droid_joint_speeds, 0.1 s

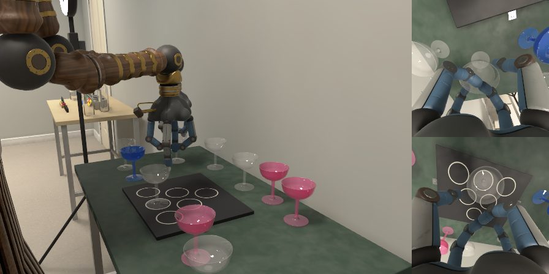R joints -22 -6 -7 100 -1 -94 -32, 442 -41 168, 0 0 -100, 50 87 0, 116, tips 0 -67 179, 8 0 149, 0 68 179, -8 0 148. L joints -35 7 41 84 -5 -89 24, 578 258 140, 0 0 -100, -86 -50 0, 82, tips 0 49 178, 8 0 148, -1 -53 180, -8 0 149. Torso joints 694. Base. Camera 78 -973 486, 44 86 -26, 89 -46 -1

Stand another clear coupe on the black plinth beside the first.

[0.09, 0.47, 0.09, -0.41, 0.05, -0.05, -0.17, 0.41, 0.000, 0.000, 0.000, 0.000, 0.000, 0.000, 0.000, 0.000, 0.000, 0.000, 0.000, 0.000, -0.36, -0.47, -0.28, 0.47, 0.30, -0.11, 0.64, 0.65, 0.000, 0.000, 0.000, 0.000, 0.000, 0.000, 0.000, 0.000, 0.000, 0.000, 0.000, 0.000, 0.000, 0.000, 0.000, 0.00]
